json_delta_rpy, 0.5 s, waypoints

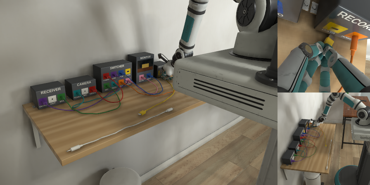R 687 -318 941, 68 -20 -71, -48 -85 -22, 9, tips 0 -11 149, 6 -1 150, 7 11 148, -5 13 147, -5 -2 150. Base. Camera -161 588 1336, 71 -59 -38, -63 -77 1

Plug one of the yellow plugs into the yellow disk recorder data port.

{"arm": {"position": {"x": -7.5, "y": -0.4, "z": 23.8}, "rotation": {"roll": 0.1, "pitch": 0.1, "yaw": -0.1}, "grip": 0.00, "thumb": {"thumb_x": 0.0, "thumb_y": 17.5, "thumb_z": -9.9}, "index": {"index_x": -20.9, "index_y": 5.9, "index_z": -12.6}, "middle": {"middle_x": -11.5, "middle_y": -16.4, "middle_z": -11.9}, "ring": {"ring_x": 7.5, "ring_y": -15.7, "ring_z": -10.0}, "little": {"little_x": 20.1, "little_y": 6.2, "little_z": -11.7}}, "base": {"forward": 0.0, "left": 0.1, "turn_left": 0.0}}
